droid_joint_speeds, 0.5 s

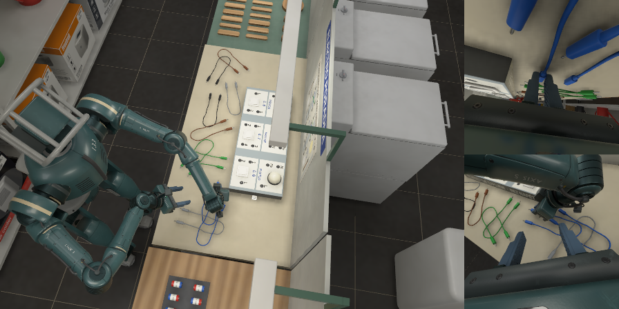R joints 88 24 -105 119 -151 49 73, 438 79 170, 53 60 -61, 75 -66 1, 59. L joints 81 3 -128 43 -91 95 -30, 534 226 22, -19 66 -72, -96 -29 -1, 11. Torso joints 408. Base. Camera 771 -381 1572, -13 45 -88, 94 34 3

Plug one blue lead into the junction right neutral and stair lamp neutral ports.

[0.00, 0.00, 0.00, 0.00, 0.00, 0.00, 0.00, 0.46, 0.54, 0.71, 0.34, 1.04, 0.24, -0.14, 0.46, 1.00, 0.000, 0.000, 0.000, 0.000]
